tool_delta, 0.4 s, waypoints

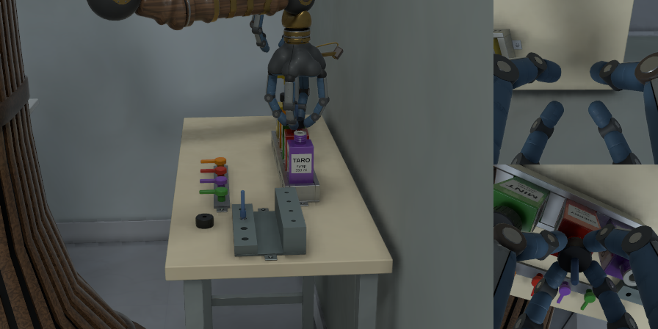R 109 497 1697, 1 100 0, -33 0 -94, 32, tips 0 -27 179, 25 0 179, 0 25 179, -27 0 179. L 72 409 2151, -1 100 0, -73 0 68, 50, tips 0 35 178, 35 0 178, 0 -35 178, -35 1 178. Base. Camera 656, 0 34 94, 100 1 0

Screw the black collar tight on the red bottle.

R500500497500500495509t500495500i506500500m500506500r494500500 L500500500500500500501t500500500i501500500m500500500r500500500 B500500500
